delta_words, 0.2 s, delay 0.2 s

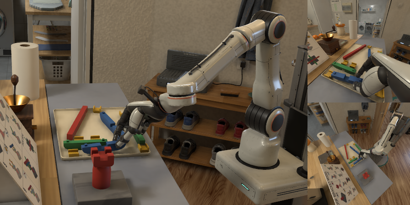R -71 657 1353, -50 85 -18, -33 0 94, 3, tips 21 49 176, 23 84 177, 9 62 93, -14 58 82, -31 58 74. Base. Camera 709, 3 35 93, 100 -7 0

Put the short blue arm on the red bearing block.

R left 5 up 75 near 20 ccw 6 close 3t502519493i503480493m500501498r499501498l500501499 B500500500
